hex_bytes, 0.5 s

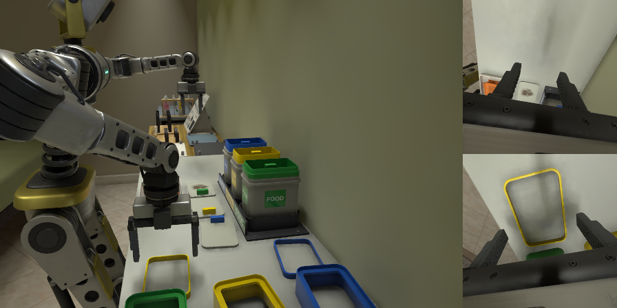R -137 389 613, 1 100 0, 99 -1 15, 110. L -164 205 1378, 0 100 0, 98 0 22, 58. Base. Camera 457, 0 27 96, 100 0 0

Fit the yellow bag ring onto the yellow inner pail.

8037FAA758188037FF003800800800800800800794800800800
